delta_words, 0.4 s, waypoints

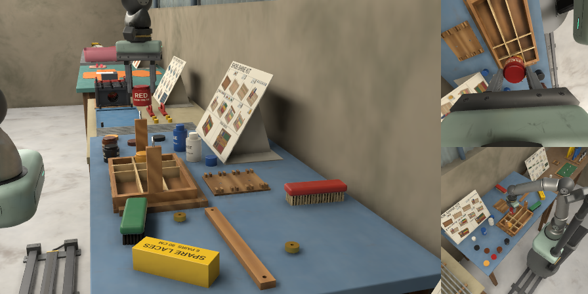R -207 190 1196, 1 100 0, -100 1 -1, 48. Base. Camera 441, 0 28 96, 100 0 0

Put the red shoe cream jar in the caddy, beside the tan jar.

R away 1 tipaway 0 close 10 B500484500
